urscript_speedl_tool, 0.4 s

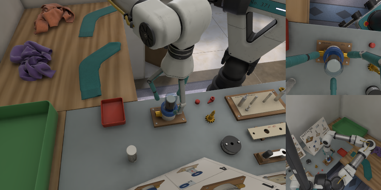R 87 491 350, 0 100 0, 97 0 -25, 73, tips 0 -43 200, 37 21 199, -37 22 199. Camera 593, -1 80 61, 100 1 0

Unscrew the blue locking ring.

speedl(in_tool([0.000, 0.000, 0.068, 0.00, 0.00, 0.00]), a=5)
rq_move(149)
set_thumb([0.000, 0.000, 0.000])
set_index([0.000, 0.000, 0.000])
set_middle([0.000, 0.000, 0.000])
